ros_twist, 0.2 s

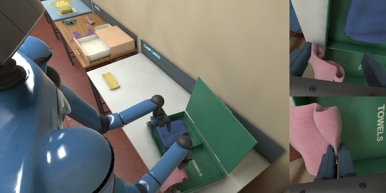R 491 -126 126, 0 0 -100, 96 -27 0, 10. L 516 78 174, -6 -25 -96, 96 -27 1, 94. Base. Camera 109 -412 1111, 38 60 -70, 83 -56 -4

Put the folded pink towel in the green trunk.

right_twist: {linear: {x: 0.045, y: -0.014, z: -0.053}, angular: {x: 0.00, y: 0.00, z: 0.00}}
right_gripper: {position: 0.006}
left_twist: {linear: {x: 0.000, y: 0.000, z: 0.000}, angular: {x: 0.00, y: 0.00, z: 0.00}}
left_gripper: {position: 0.094}
cmd_vel: {linear: {x: 0.000, y: 0.000}, angular: {z: 0.00}}
